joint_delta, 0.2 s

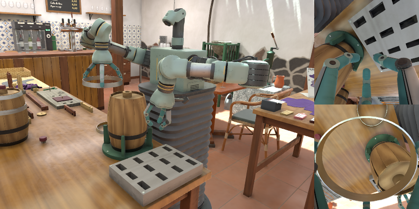R joints 109 22 -84 100 -113 123 98, 447 -60 308, 0 -1 -100, -50 86 -1, 142, tips 0 -98 136, 85 49 136, -86 49 135. L joints 106 67 -100 123 -102 95 116, 392 273 195, 0 -25 -97, 0 97 -25, 34, tips 0 25 147, 21 -12 147, -21 -12 147. Torso joints 372. Base. Camera 970 926 545, -63 -72 -30, -76 65 3

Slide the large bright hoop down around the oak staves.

R491401532492503497597500t500516508i478487511m522487511 L500500500500500500500501t500500500i500500500m500500500 B500500500
